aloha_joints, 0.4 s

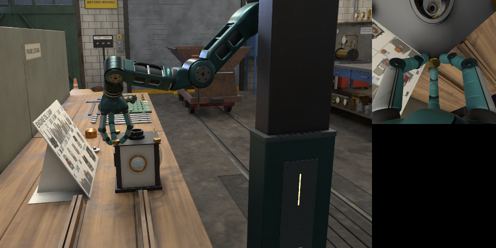R joints -94 39 63 -40 -98 -100, 117 509 186, -1 -1 -100, -99 -11 1, 26, tips 0 -21 152, 18 11 152, -18 10 152. Torso joints 827. Base. Camera -1081 607 517, 94 -26 -23, -28 -96 -1
[-1.632, 0.678, 1.104, -0.694, -1.711, -1.746, 0.17, 0.000, -0.021, 0.152, 0.018, 0.011, 0.152, -0.018, 0.010, 0.152, 0.827, 0.000, 0.000, 0.000]

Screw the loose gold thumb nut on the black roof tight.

[-1.563, 0.487, 1.451, -0.318, -1.321, -2.659, 0.20, 0.000, -0.023, 0.152, 0.020, 0.012, 0.152, -0.019, 0.012, 0.152, 0.827, 0.000, 0.000, 0.000]
